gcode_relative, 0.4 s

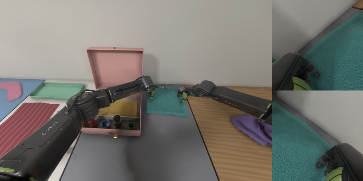R 547 -327 16, 1 10 -100, 100 -6 1, 26, tips 15 18 124, 15 75 125, 6 43 74, -10 40 66, -21 39 60. L 579 -144 16, -4 -10 -99, -96 29 1, 26, tips 15 -18 125, 15 -75 125, 6 -43 74, -10 -40 66, -21 -39 60. Base. Head -3 44. Camera 103 -7 545, 71 -4 -70, -5 -100 0

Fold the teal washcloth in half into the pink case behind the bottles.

T1 G91 G1 X-0.4 Y-0.4 Z-1.4 A0.0 B0.0 C0.0 S15.1
T1 M100 (thumb) 0.7 0.7 0.4
T1 M100 (index) 0.8 -14.3 0.5
T2 G91 G1 X-0.4 Y0.8 Z1.1 A0.0 B0.0 C0.0 S7.7
T2 M100 (thumb) 0.0 -16.2 -0.8
T2 M100 (index) -0.1 1.4 -0.4
